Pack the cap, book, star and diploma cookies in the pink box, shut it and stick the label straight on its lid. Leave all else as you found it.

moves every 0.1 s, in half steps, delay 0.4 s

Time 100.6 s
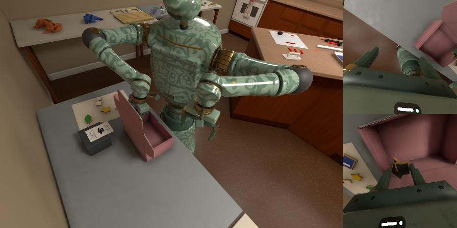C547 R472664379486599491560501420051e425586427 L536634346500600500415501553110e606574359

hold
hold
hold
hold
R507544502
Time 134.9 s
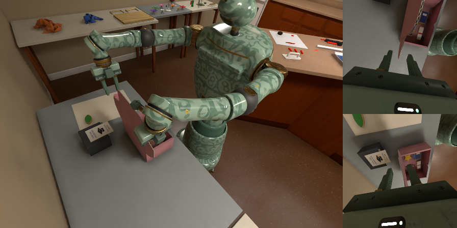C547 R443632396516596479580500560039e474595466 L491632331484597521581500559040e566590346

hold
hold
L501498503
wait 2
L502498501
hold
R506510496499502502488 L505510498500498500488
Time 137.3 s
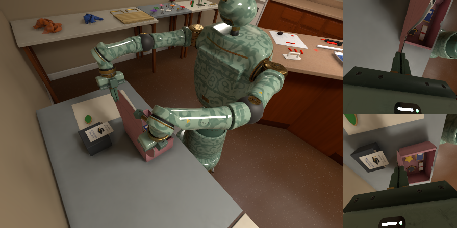C547 R446642393514597479581501558002e473602467 L492643332483597520578501563002e570595341

R506498505500516500500 L504498504500484500500
R510498507500532500500 L509498509500468500500
R514498507499540502500 L512498512500460500500
R514498507500540500500 L510498512500460500500
R515500505498538499500 L508498511500460500500
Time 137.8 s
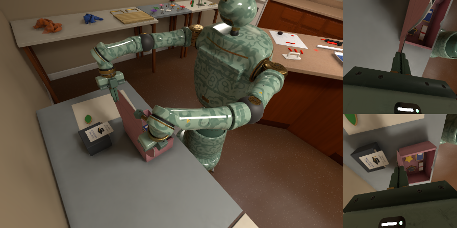C547 R446642392514597478582501557002e473602467 L492643332483597520577501563002e571595341

R513500504500540500500 L507498512502460501500
R516498504500540500500 L509498513503460499500
R514498503500540500500 L507498512503462499500
R514500503500538500500 L506498514501462498500
R514500503500538500500 L506498514501460498500
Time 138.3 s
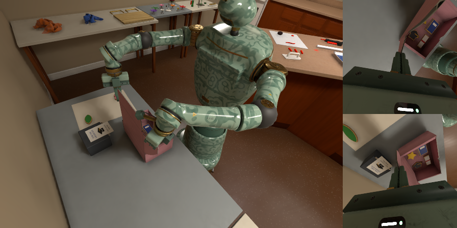C547 R450642394506596474597501526002e470602475 L494643335476596512551502586002e578593336

R515500501500540500500 L505498513501460498500e508474502
R513498500500540500500 L503498513500460500500e505476503
R512498499500540500500 L502498514501460498500e497482505
R512498499500542500500 L502498514503460499500e497482505
R513500497500542500500 L500498513503460499500
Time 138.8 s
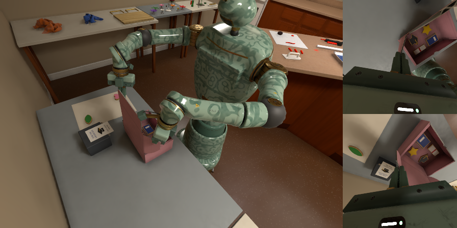C547 R454642394497596474600501491002e469601479 L496643338473596504518501598002e582590334

R511500496499540502500 L501498512500458500500
R511498496499540502500 L501498512500458500500
R513500497496540503500 L500500513499460502500
R513500497496540504500 L501500512498460504500
R513502497495540506500 L503502513497460505500
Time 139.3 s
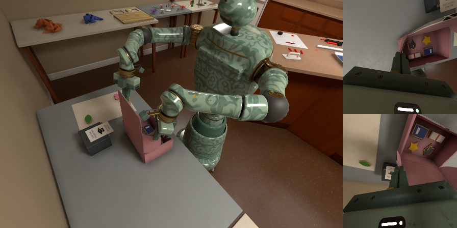C547 R457642393488596476590500456002e469598478 L495643342473596495483500599002e582585335

R513504500491540509500 L506502514496460509500
R516506504488538512500 L508504515494462513500
R519508507485534517500 L512508517492466516500
R520512510481528520500 L514512516489470522500
R520518514477520524500 L522516515485478526500
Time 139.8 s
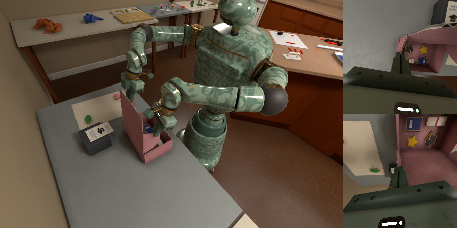C547 R461643391478595479570500428002e470594476 L495643346473595484450501587002e580580338

R520522519477512529500 L527522513481488529500
R520526523478504531500 L528526511477494529500
R517528524478500531500 L527526509476498526500
R515532523480496532500 L526528506474502525500
R514532522480494535500 L525532503474506525500e501546485
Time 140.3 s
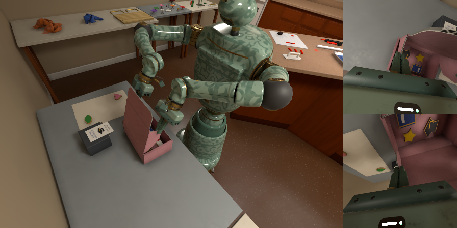C547 R467646393458586471552497415002e470593478 L498647352459585467433497574002e581575339

R512534521480494535500 L523534503474504525500e503580477
R511534519480496535500 L523536503473502527500e505602476
R507538517480496535500 L520538501473502527500e509616482
R505538516480496535500 L514534498473500527500e517620488
R505540516480498535500 L513538497472498529500e519624498
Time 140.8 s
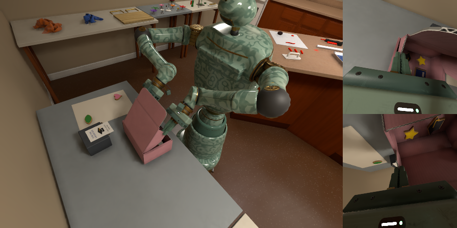C547 R472653398438563454558497418002e468600482 L504654356438563453438497578002e581581337

R506540514481498533500e518584509 L512536495475496528500e521614506
R503530513490500520500e513566515 L510522494484496519500e517572506
R499514511 L505506494495496506500e511528501
R494496508509500491500 L499486488506494492500e515496492
R491484505518500482500 L498474486515494483500e521482486
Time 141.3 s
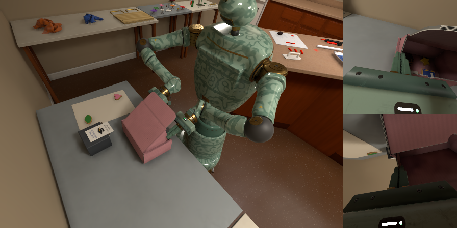C547 R475662400425532442561500421002e470615482 L508663358423533445442501581002e583609333

R490472502521502479500 L496466485517496479500
R488472501522502478500 L495466484518496478500
R487472500522500478500 L493466483518496478500
R486474502521498479500e491444509 L493468483517496479500
R487476500520498481500 L494470481514496480500
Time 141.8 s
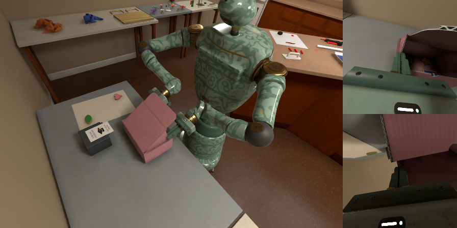C547 R475661400426536443561500421002e471619483 L508663358425537446442502582002e587616333

R485478499520498483500 L492472480513496482500
R487484503515498487500 L495480482509496487500
R491492505510500494520 L498486486504496493520
hold
hold
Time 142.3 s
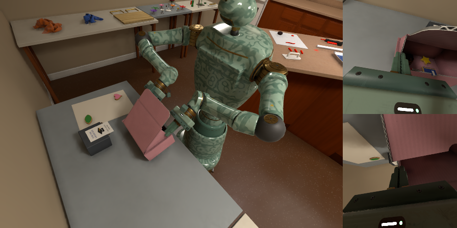C547 R473654398437559450562500422002e468606485 L506656356434560454444502583002e589604331

hold
hold
hold
R510490507 L506492505
R520480514 L514486512
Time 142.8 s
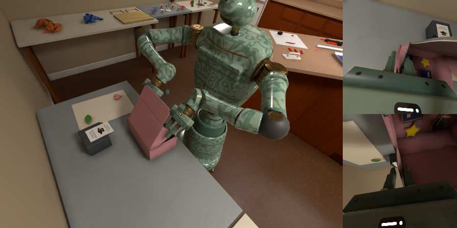C547 R471653399439564453562502422022e468603485 L505653354438564455443502582022e589600330

R529468523 L522478515
R535464524502496501500 L525474517
R536468513506486505500 L526474511504500500500e516478495
R533476501512476508500 L526482502510502498500
R532478494515470510500 L526492484518504495500
R533478492516468512500e501474498 L525498472525506495500
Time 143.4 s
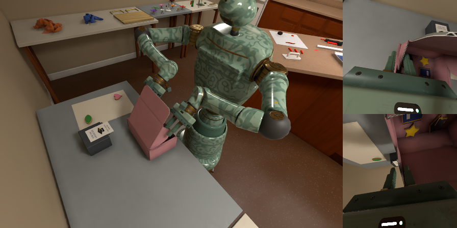C547 R474650401439564453562502422022e468601486 L507651356438564455442502582022e590599330

R533480492516468512500e502474496 L521502466529508494500
R534480494515466510500e502476501 L514504467529510494497
R532480494515468510500 L500508469529508494500
R531478491515468510503 L483512467529508494497
R531474486515468510500 L469516469528508494500
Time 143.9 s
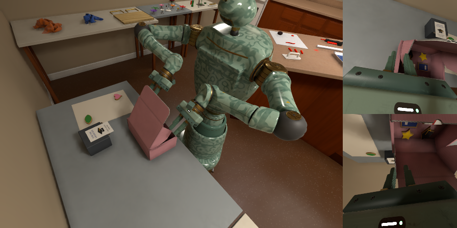C547 R483643402445565448576514437022e468595486 L514648354439571464444494583022e600595327

R528472485514468512503 L460520469528508494496
R528468480514468512500 L452522470529508496500
R525466477517468511503 L448524470529508496497
R526464475517468511500 L446524469529508496500
R524462474514468512504 L445526471528508494500
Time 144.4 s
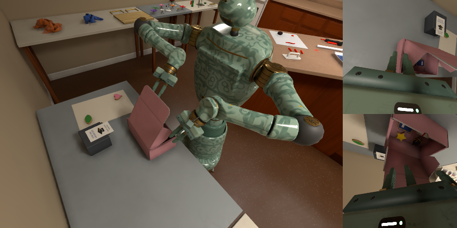C547 R492637400455568442589529465025e469589485 L512651346442580489450475583016e611597325

R524462474514468512500 L446524473528508494500
R526462475515466510503 L447524476528508494492
R524464474515468510500 L449528486527508495500
R521466470514468512500 L448530501524508496500
R517472461514468512500 L453530519522506495500
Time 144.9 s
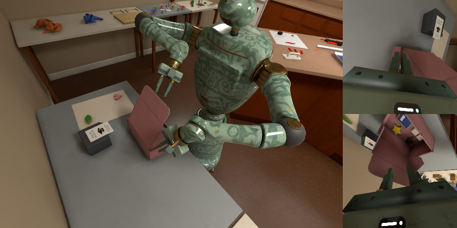C547 R498628394465572440591542497035e471582482 L499657337446583515453456577008e600603327

R510478447515468510500 L455530532520504496500
R502486436515468510500 L464528542515504496500
R500492433513470511503 L472526544510502498500e461512534
R498496454507480508500 L485514530506500501500
R501498480503492504500 L496504513502500501500
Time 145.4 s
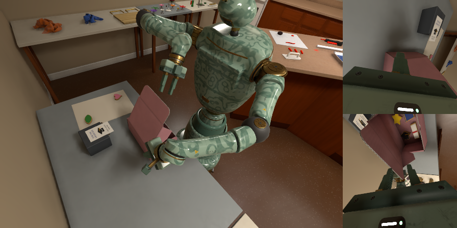C547 R504620386475577442582549529038e474577476 L485665336452579538456441567000e580612336

R500498496 L500500504
hold
hold
hold
R504514491500500500489 L505508507
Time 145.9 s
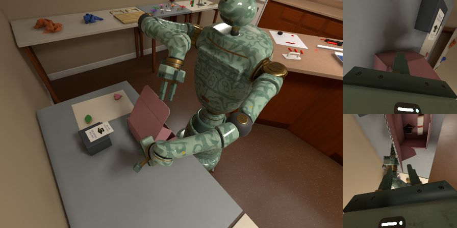C547 R504618373482581445571550550041e477578465 L479670344454576546456435563000e571616343

R506526479500498500483 L508516515
R502532474 L511518519
R497528479500500500494 L511512514
R495526484 L511506514
R495522487 L511504510
